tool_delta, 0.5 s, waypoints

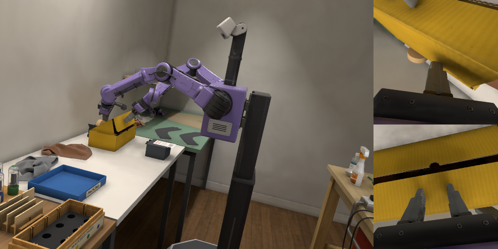R -279 402 1693, -61 79 10, -16 0 -99, 43. L -393 402 1620, -16 78 61, -14 59 -80, 0. Base. Camera 554, 4 22 98, 99 -17 0

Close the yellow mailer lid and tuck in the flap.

R498500503500500501500 L505498496500501499503 B500500500
